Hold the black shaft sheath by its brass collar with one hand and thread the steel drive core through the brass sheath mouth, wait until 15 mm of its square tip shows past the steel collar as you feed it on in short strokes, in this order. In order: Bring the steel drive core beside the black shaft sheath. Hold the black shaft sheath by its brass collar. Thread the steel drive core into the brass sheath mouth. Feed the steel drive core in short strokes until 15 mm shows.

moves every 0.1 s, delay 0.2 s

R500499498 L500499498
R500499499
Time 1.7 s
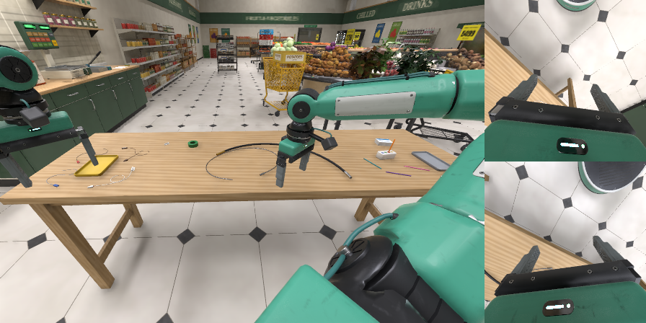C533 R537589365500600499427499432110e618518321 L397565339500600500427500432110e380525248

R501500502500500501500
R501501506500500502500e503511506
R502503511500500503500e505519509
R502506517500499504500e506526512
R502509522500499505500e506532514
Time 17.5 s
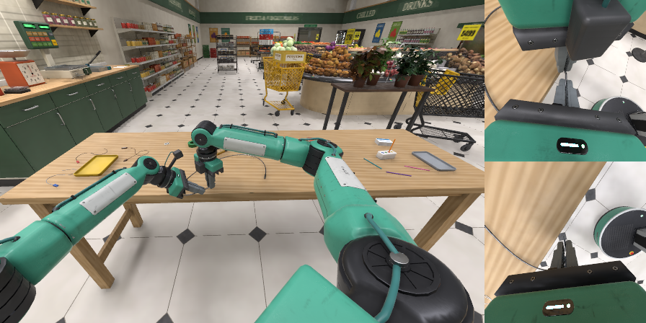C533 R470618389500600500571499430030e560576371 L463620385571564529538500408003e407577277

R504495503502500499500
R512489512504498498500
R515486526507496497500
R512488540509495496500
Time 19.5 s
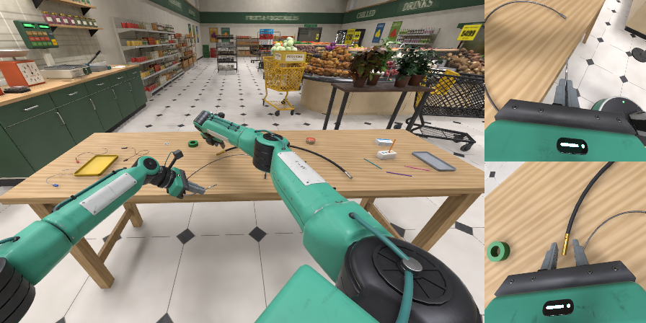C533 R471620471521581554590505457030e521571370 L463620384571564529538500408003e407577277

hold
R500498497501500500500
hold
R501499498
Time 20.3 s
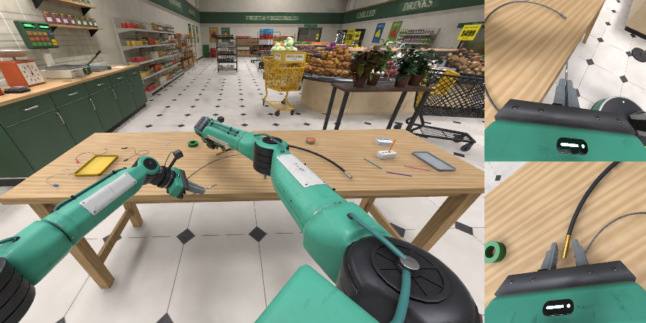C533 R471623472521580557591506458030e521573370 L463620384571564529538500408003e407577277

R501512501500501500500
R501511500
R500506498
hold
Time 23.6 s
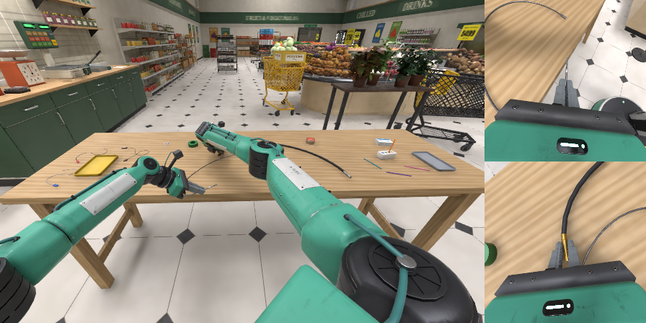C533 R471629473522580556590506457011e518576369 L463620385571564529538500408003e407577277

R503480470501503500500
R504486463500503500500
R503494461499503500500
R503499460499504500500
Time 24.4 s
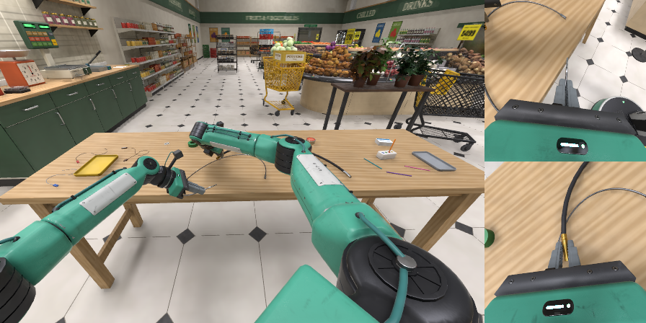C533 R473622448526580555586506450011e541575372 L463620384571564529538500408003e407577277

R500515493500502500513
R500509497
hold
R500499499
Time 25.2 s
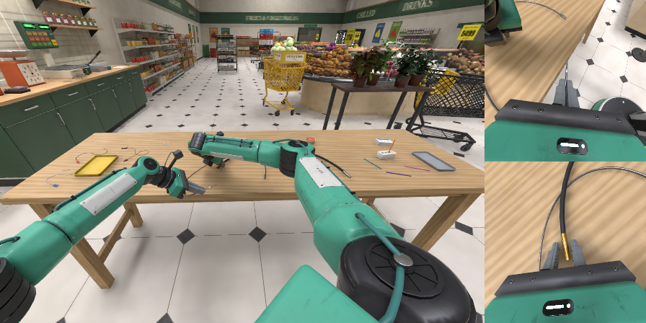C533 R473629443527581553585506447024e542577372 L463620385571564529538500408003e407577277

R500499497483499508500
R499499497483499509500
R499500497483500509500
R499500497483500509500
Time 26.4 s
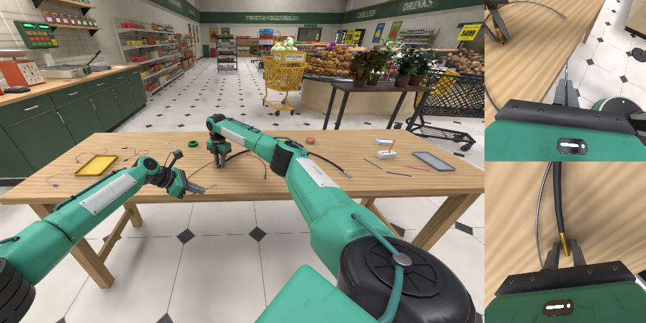C533 R472629441500600500585500447024e536577372 L463620384571564529538500408003e407577277

hold
hold
R500498499
hold
hold
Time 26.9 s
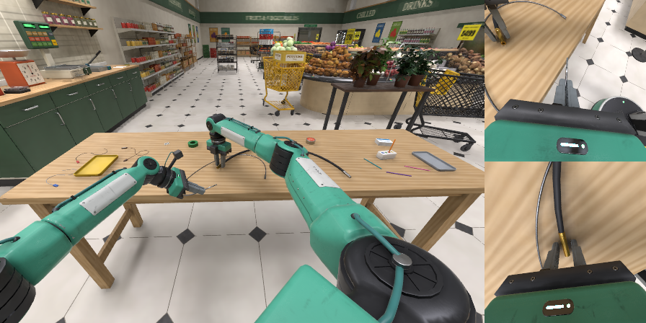C533 R472629441500600500585500447024e535577372 L463620384571564529538500408003e407577277

hold
R500501499500498500500
R500502499500496500476
hold
hold
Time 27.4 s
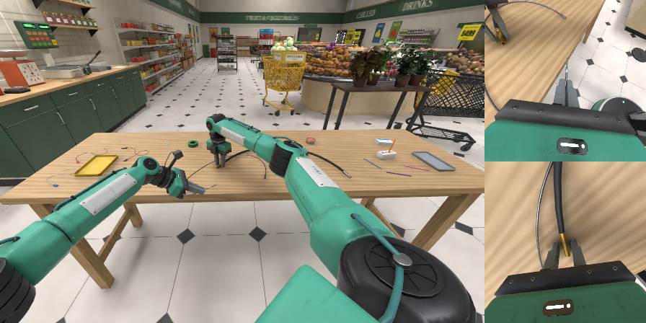C533 R472630442500600500586500449012e535577372 L463620384571564529538500408003e407577277

R501499498
hold
hold
R500490498500498500500 L495499499500495500500
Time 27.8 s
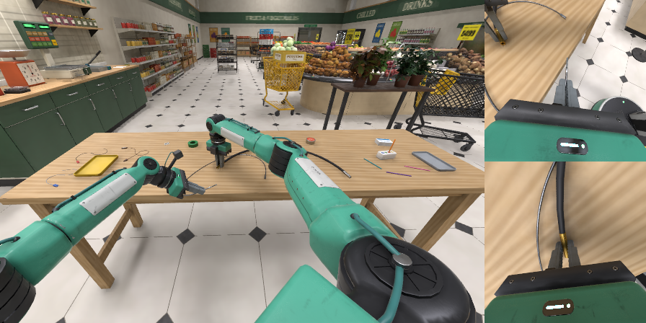C533 R472630442500600500587500450011e535577372 L463620384571564529538500408003e407577277

R499480497500497500500 L489500501499490501500
R492473493501496500500 L483501502499485501500
R485473486501495500500 L480500502499482502500
R478481480500494500500 L478501502498481502500
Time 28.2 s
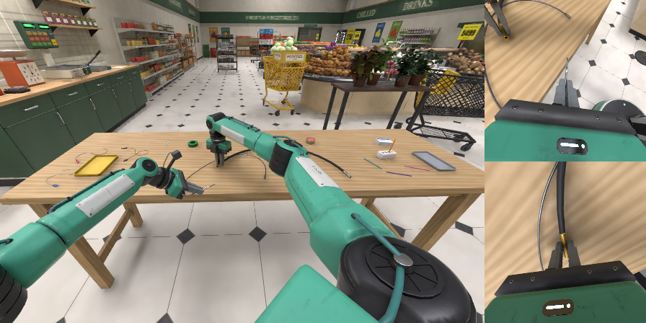C533 R472625441500600500588500452011e535575372 L460621385567565535547499412003e402576274

R473489477500494500500e486495500 L478501503498481502500
R470496476500494500500 L479501504498481502500
R470498475500494500500 L478501503499481502500e493477497
R470500473500494500500 L477501503499480502500
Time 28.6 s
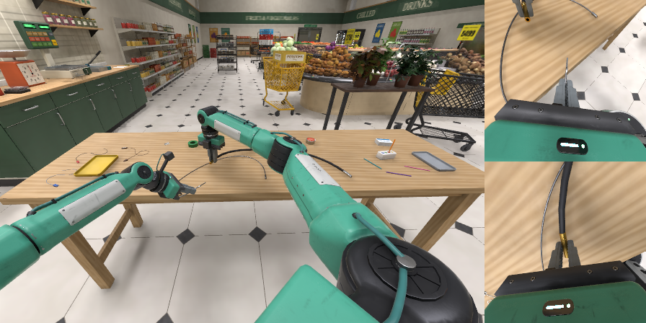C533 R463619434500600500591500460011e532573372 L451622387554568550569499428003e395570271

R472500473500494500500 L478501504498480502500
R477501473500494500500 L483501505498482502500
R482503474500495500500 L488501507498485501500e517474509
R488504478500496500500 L495501506498488501500e526468512
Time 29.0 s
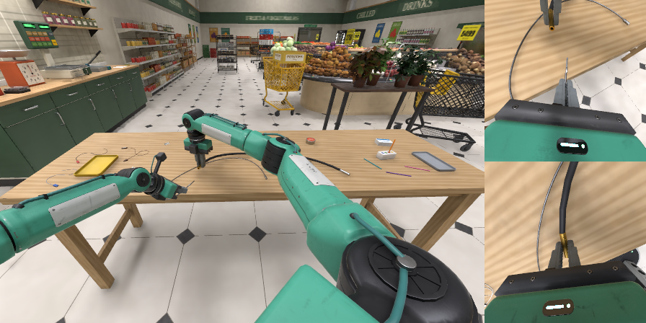C533 R450620422500600500595500469011e528575371 L442623390534571562588499452003e395558271

R493503482500497500500 L498499506499490501500e533466514
R498501489 L498497504500494501500e525478510
R500500495 Le511494505
hold
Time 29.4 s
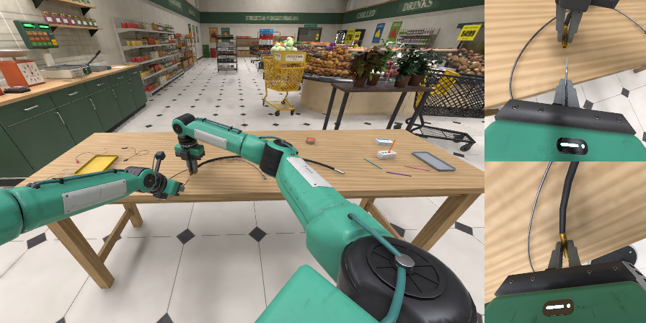C533 R446622415500600500596500472011e528577371 L440623393525572565594499465003e406544275

L499499498
hold
hold
L501499499
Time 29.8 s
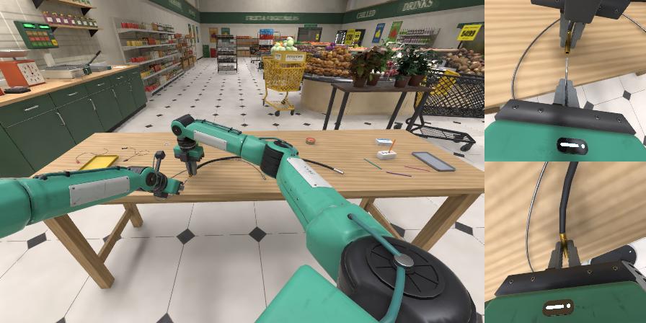C533 R446622415500600500596500472011e528577371 L439623393524572565594500465003e406543275

R501498499 L501499499
hold
hold
hold
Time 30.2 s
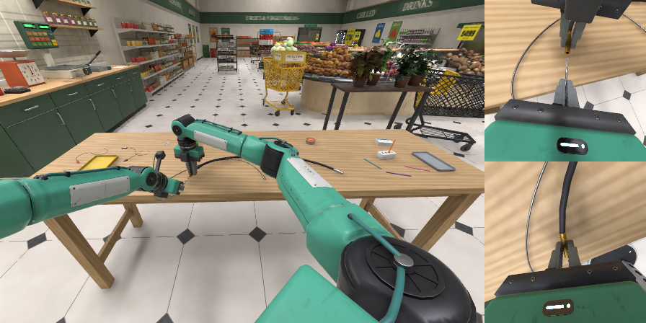C533 R446622415500600500596500472011e528577371 L440624393524572565594500465003e406544275

L501499501
L502499503
L502499504
L502498504
L502498503
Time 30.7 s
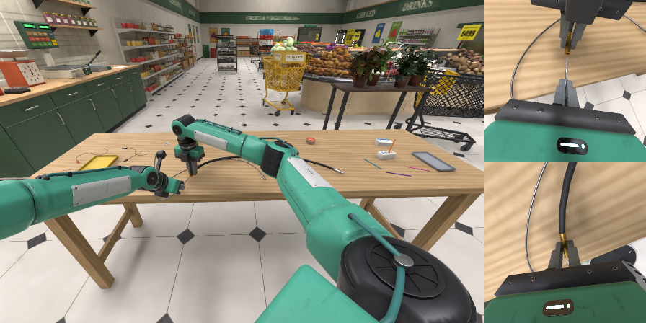C533 R446622415500600500596500472011e528577371 L440624394524572565594499465003e407545276

L502498502
L501499503
L501499503
L501499502
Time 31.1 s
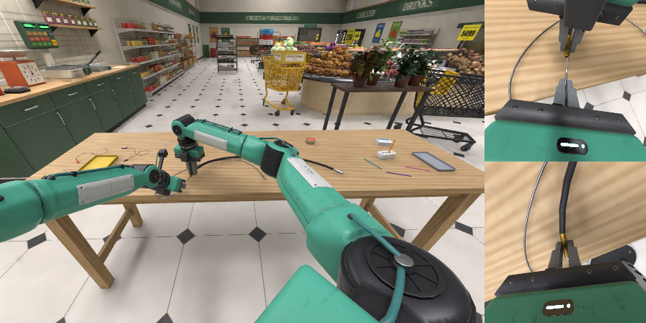C533 R446622415500600500596500472011e528577371 L441623396524572565594500465003e408547277

hold
hold
hold
hold
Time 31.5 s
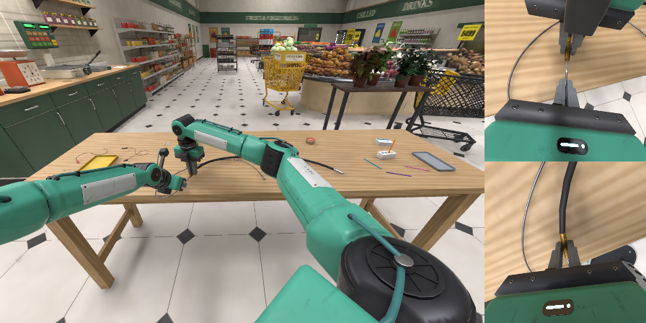C533 R446622415500600500596500472011e528577371 L441624398524572565594499465003e409548277

hold
L499498498
hold
hold
hold
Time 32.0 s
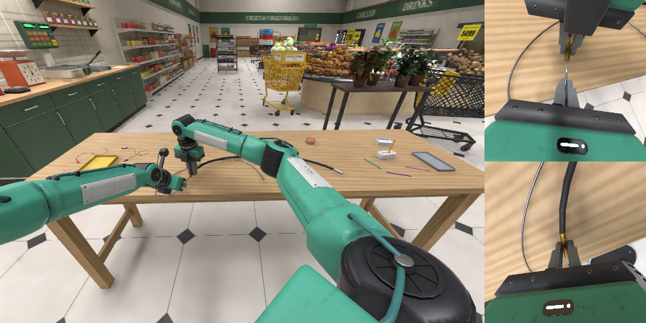C533 R446622415500600500596500472011e528577371 L441623398524572565594500465003e409548277

L502499504
L503499511
L505499515500499500500
L505499515
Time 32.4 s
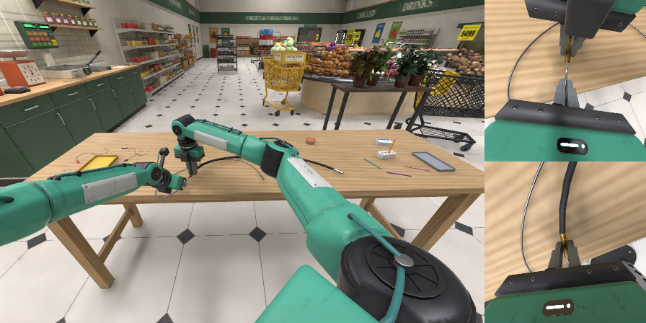C533 R446622415500600500596500472011e528577371 L441623400525572565594499465003e410551279

L504498511
L502498506
hold
L500499499501500500540
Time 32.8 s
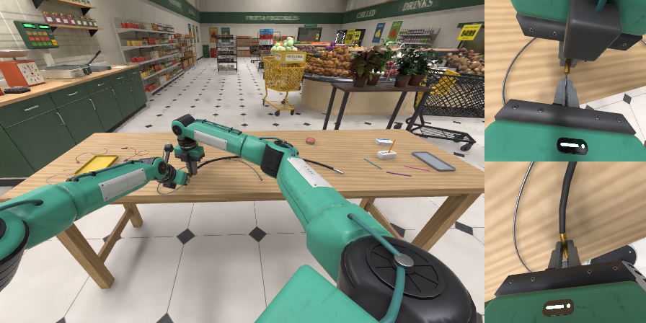C533 R446622415500600500596500472011e528577371 L443623405524572565594499466003e416556281

L500499498501500500540
L500499498500500500540
L501498498500500500519
hold
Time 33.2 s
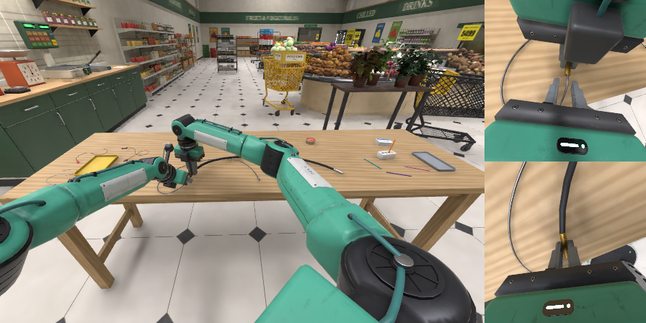C533 R446622415500600500596500472011e528577371 L443623406524572565594500466044e416556281

hold
hold
hold
hold
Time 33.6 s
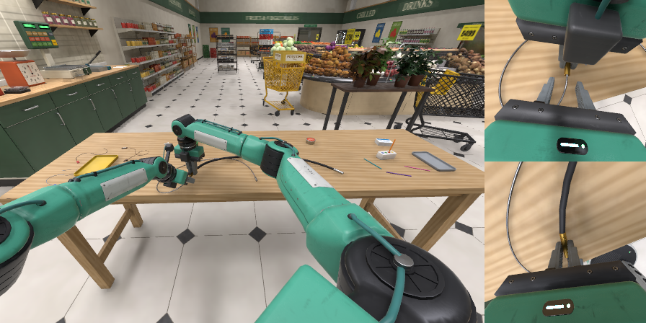C533 R446622415500600500596500472011e528577371 L443623406524572565594500466044e416556281

hold
hold
L497501490501507500500
L493503482502515499500
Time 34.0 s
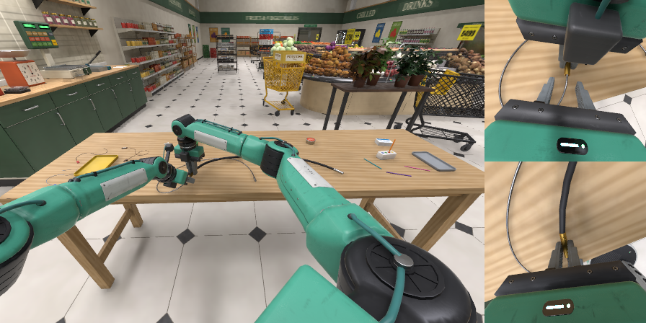C533 R446622415500600500596500472011e528577371 L443623406524572565594500466044e416556281

L487503478503519498500
L486503478503520498500
L486504481502520499500
L487505484502520499500
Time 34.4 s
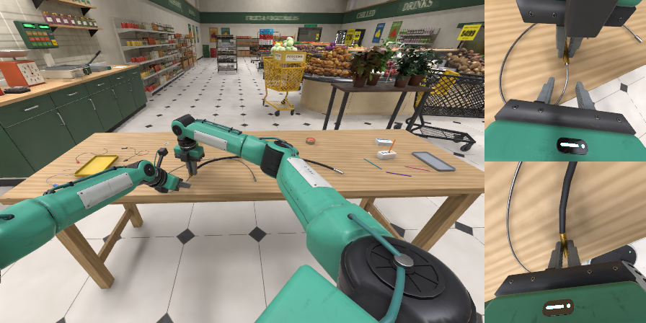C533 R446622415500600500596500472011e528577371 L439625399540569560583500444044e403564276

L487504487502517498500
L488503490502514498500
L492501493501508499500
hold
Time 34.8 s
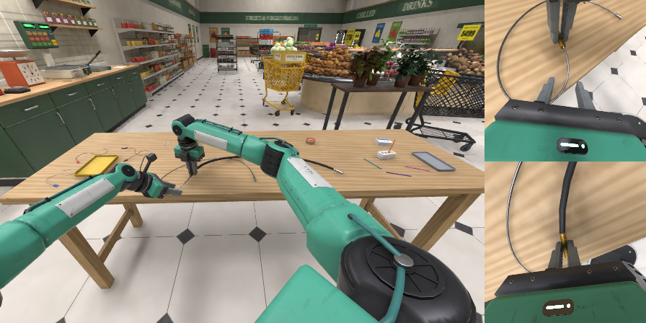C533 R446622415500600500596500472011e528577371 L433627394555567549566500425044e401574274

hold
hold
L499498498500500500460
L499499498500500500460
L499499497500500500469
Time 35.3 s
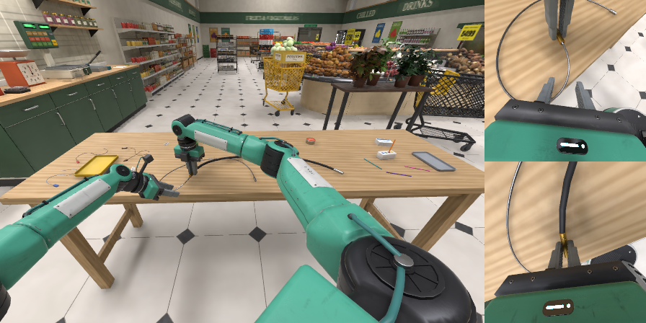C533 R446622415500600500596500472011e528577371 L433628393557567548565500424042e402575274

L502498499500499500500
L511494507500492501500
L522491516499484502500
L526489523499480502500
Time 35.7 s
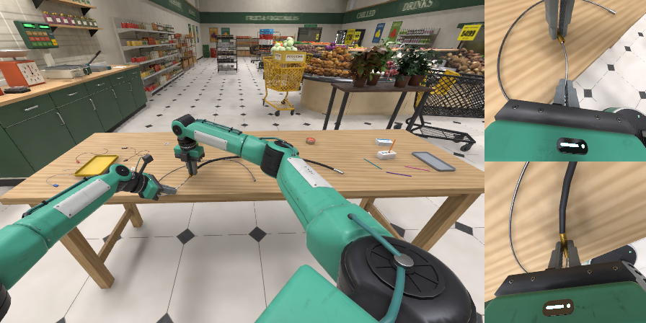C533 R446622415500600500596500472011e528577371 L433628394556567549566499425003e402574275

L523490527499481502500
L513493520499486501500
L506496510500491501539
hold
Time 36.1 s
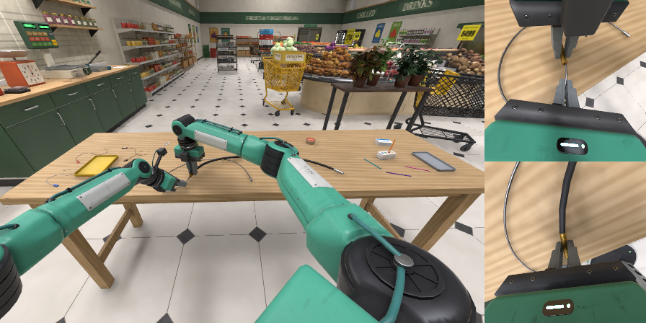C533 R446622415500600500596500472011e528577371 L442624405539570560584500446003e412568280

L499498496
L494501488501505499500
L487503480502510498500
L479506477503513497500e475517486
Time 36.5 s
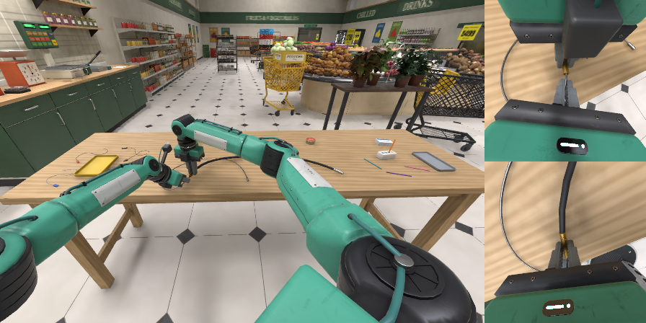C533 R446622415500600500596500472011e528577371 L442624405537570562586501448003e411567279

L477506480503514498500
L479506485503513498500
L483505490502510498500
L490503494501506499500
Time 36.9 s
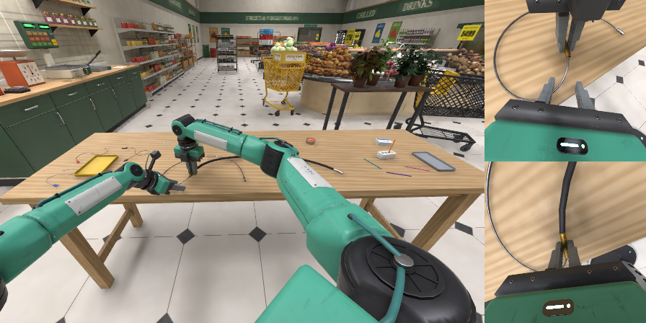C533 R446622415500600500596500472011e529577371 L434627398549566556575501433042e402573274

hold
L500499497
hold
hold
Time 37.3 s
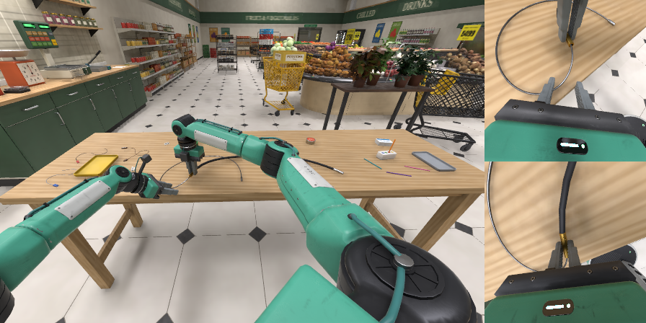C533 R446622415500600500596500472011e528577371 L431628396555565553569501428042e402576274

hold
L499499499500500500460
L498500501500500500460
L499500500500500500466
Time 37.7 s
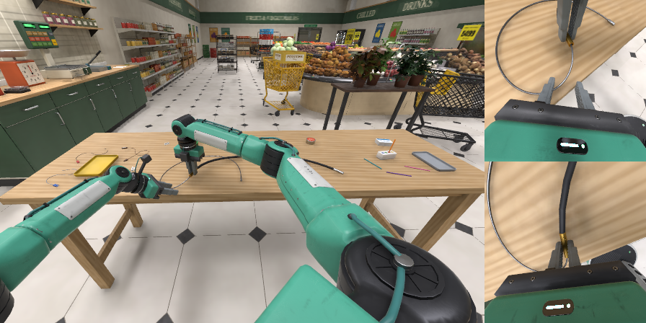C533 R446622415500600500596500472011e528577371 L430628396554565553570501428034e403576274

L502498499500499500500
L511494503499496501500
L523490509498493501500
L530488516498491502500
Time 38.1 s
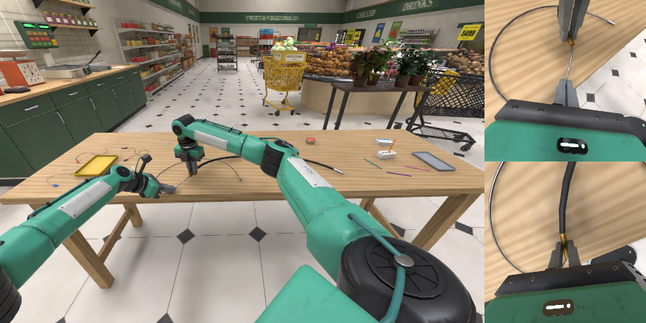C533 R446622415500600500596500472011e529577371 L432628397553566554571500429003e404576275

L527489520498491502500
L517492516499493501500
L508496508499496501540
hold
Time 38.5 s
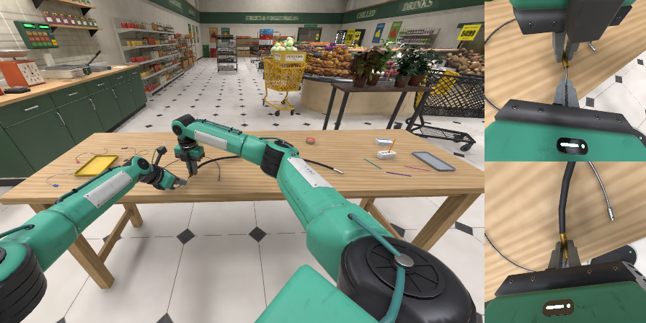C533 R446622415500600500596500472011e528577371 L442624405546569557578500438003e415572281

L500498496
L494500490502501499500
L490502486503503498500e479503492
L485504484503504498500
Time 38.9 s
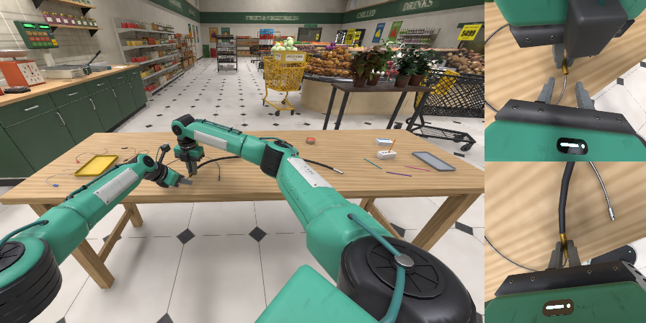C533 R446622415500600500596500472011e528577371 L441624404545568558578500438043e414572280

L485504486502504498500
L486504489502503498500
L489503492502502498500
L493501495
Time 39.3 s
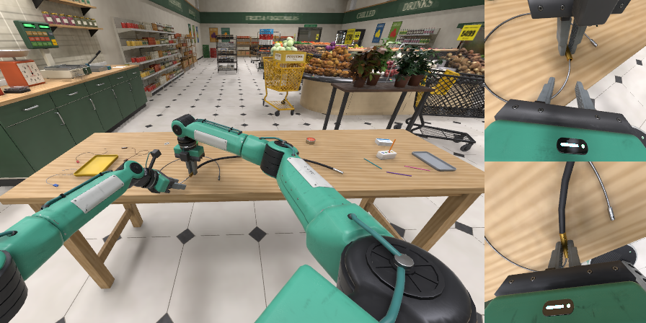C533 R446622415500600500596500472011e528577371 L435626400550565557575500434043e406574276

hold
hold
L501498497
hold
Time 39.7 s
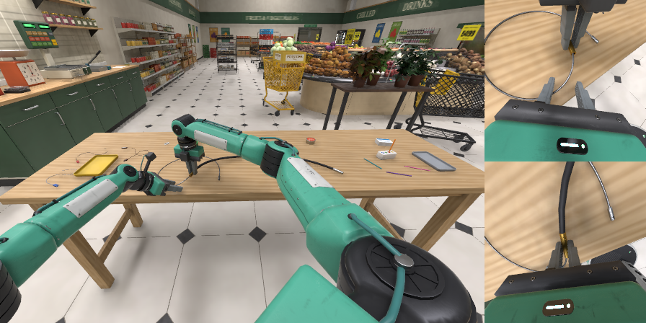C533 R446622415500600500596500472011e528577371 L434627400551564558575500434043e404575276

hold
L497498498500500500460
L495497498500500500460
L496498498500500500460
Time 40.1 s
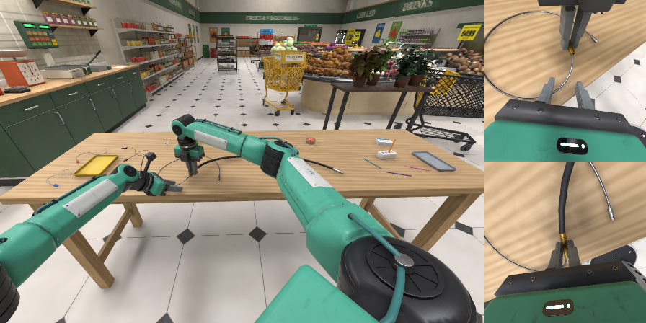C533 R446622415500600500596500472011e528577371 L433627400551564557575500434041e404575275

L501498498
L509495502499499501500
L517492507498497502500
L523491512498496503500
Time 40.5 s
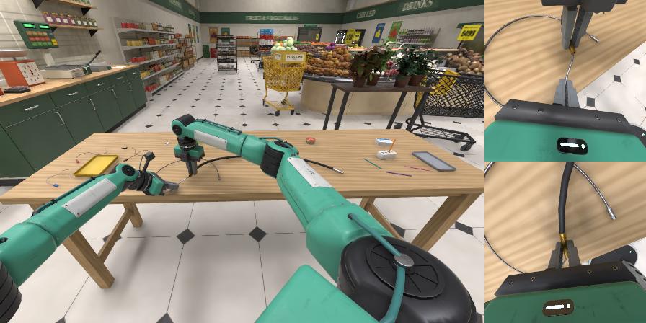C533 R446622415500600500596500472011e529577371 L434626400551565557575500434003e405575276

L521491514498495503500
L515493511498496502500
L507496505499498501539
hold
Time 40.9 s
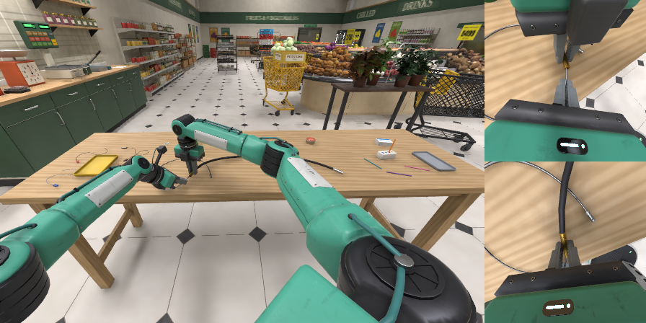C533 R446622415500600500596500472011e528577371 L441624405545569557578500438003e416572281

L499498496
L494500492502500499500
L489501488503501499500
L485503487503502498500
